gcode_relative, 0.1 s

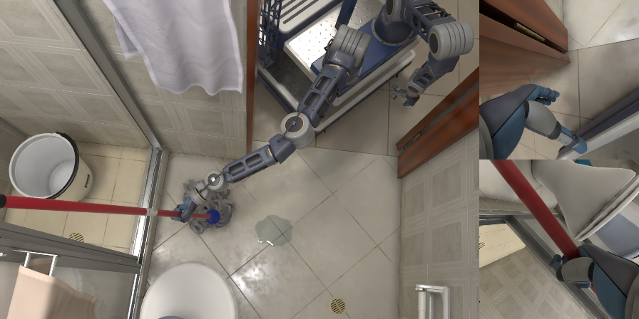R 251 -984 396, -60 -76 -23, 80 -58 -16, 0, tips 29 54 86, 17 32 53, 4 31 53, -8 30 49. L 409 49 260, -60 12 -79, -79 -19 58, 81, tips 13 10 103, 18 -89 104, 3 -89 105, -11 -90 102. Camera 608 -916 1913, -23 16 -96, 61 79 -1

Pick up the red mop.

T1 G91 G1 X1.7 Y3.8 Z9.1 A-0.4 B0.3 C0.0 S0.0
